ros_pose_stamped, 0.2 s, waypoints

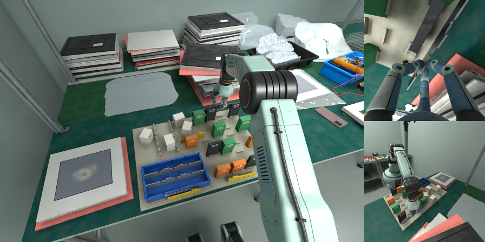R 617 -172 828, 0 1 -100, 100 1 0, 0, tips 0 -10 146, 6 4 146, -6 5 146. Base. Camera 53 190 1437, 63 -17 -76, -26 -96 0
pose: {position: {x: 0.6165, y: -0.1718, z: 0.8284}, orientation: {x: -0.702, y: -0.712, z: -0.005, w: 0.003}}
gripper: {position: 0.0003}
thumb: {thumb_x: 0.0000, thumb_y: -0.0097, thumb_z: 0.1463}
index: {index_x: 0.0057, index_y: 0.0045, index_z: 0.1461}
middle: {middle_x: -0.0060, middle_y: 0.0046, middle_z: 0.1455}
base: {forward: 0.0000, left: 0.0000, turn_left: 0.000}

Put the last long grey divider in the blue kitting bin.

pose: {position: {x: 0.6165, y: -0.1718, z: 0.8644}, orientation: {x: -0.702, y: -0.712, z: -0.005, w: 0.004}}
gripper: {position: 0.0000}
thumb: {thumb_x: 0.0000, thumb_y: 0.0009, thumb_z: 0.1411}
index: {index_x: -0.0071, index_y: -0.0038, index_z: 0.1375}
middle: {middle_x: 0.0061, middle_y: -0.0033, middle_z: 0.1375}
base: {forward: -0.0002, left: 0.0000, turn_left: 0.000}
